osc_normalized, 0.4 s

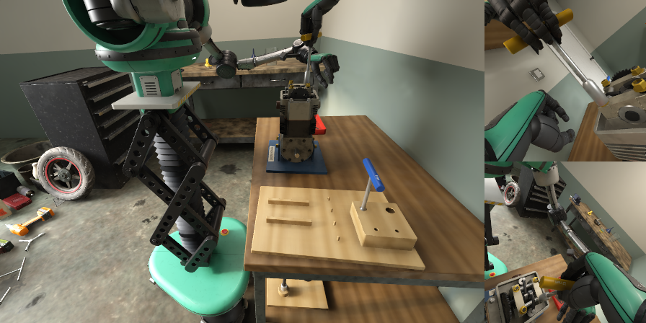R 452 124 1179, -4 4 -100, -55 84 6, 0, tips 15 39 123, 21 48 121, 4 55 121, -12 53 116, -33 115 94. L 536 157 1043, 31 -51 -81, -37 72 -59, 7, tips 15 -32 124, 15 -62 125, 6 -44 74, -10 -40 66, -22 -39 60. Base. Camera 313 -737 1242, -11 85 -51, 99 9 -6

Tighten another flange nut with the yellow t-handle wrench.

[-0.023, 0.011, -0.002, 0.004, 0.000, -0.600, 1.00, 0.002, 0.008, -0.008, 0.000, 0.000, 0.000, 0.000, 0.000, 0.000, 0.001, -0.007, -0.007, 0.000, 0.000, 0.000, 0.000, 0.000, 0.000, 0.000, 0.000, 0.000, 0.86, 0.000, 0.000, 0.000, 0.000, 0.000, 0.000, 0.000, 0.000, 0.000, 0.000, 0.000, 0.000, 0.000, 0.000, 0.000, 0.000, 0.000, 0.000]
